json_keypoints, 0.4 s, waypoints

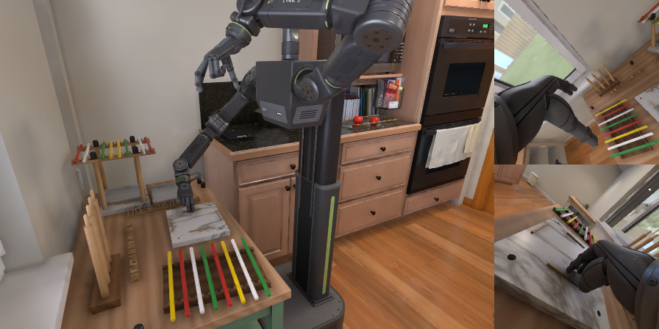R 450 -111 33, 4 30 -95, 12 95 30, 0, tips 13 36 99, 22 41 105, 4 39 103, -9 36 46, -18 35 42. L 414 233 556, 0 0 -100, -100 0 0, 81, tips 13 11 103, 20 -89 104, 5 -90 105, -8 -33 56, -18 -33 51. Base. Camera 651 928 614, -38 -86 -35, -91 42 -2
{"right": {"points": [444.6, -146.9, 147.0, 448.4, -120.6, 29.5, 450.7, -101.7, 35.6], "thumb": [12.6, 36.3, 99.4], "index": [21.7, 41.4, 105.2], "middle": [3.7, 38.7, 103.4], "ring": [-8.7, 36.2, 46.2], "little": [-18.5, 35.3, 42.1]}, "left": {"points": [414.2, 233.1, 676.2, 363.6, 233.0, 556.3, 464.2, 233.0, 556.1], "thumb": [12.7, 10.6, 103.2], "index": [19.9, -88.9, 104.3], "middle": [5.3, -89.5, 105.2], "ring": [-8.5, -33.4, 55.9], "little": [-17.8, -32.5, 50.6]}, "base": [0.0, 0.0, 0.000]}

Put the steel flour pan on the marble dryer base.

{"right": {"points": [443.2, -149.5, 162.8, 446.9, -126.0, 44.5, 450.2, -101.9, 52.1], "thumb": [11.5, 26.8, 103.1], "index": [21.7, 47.7, 106.8], "middle": [4.2, 47.3, 106.0], "ring": [-8.6, 34.0, 51.3], "little": [-17.2, 32.8, 46.4]}, "left": {"points": [413.7, 233.2, 676.2, 363.2, 233.0, 556.3, 463.8, 233.0, 556.1], "thumb": [12.6, 10.4, 103.3], "index": [19.9, -89.0, 104.3], "middle": [4.8, -89.6, 105.3], "little": [-17.6, -32.4, 50.6]}, "base": [-0.2, 0.0, 0.000]}
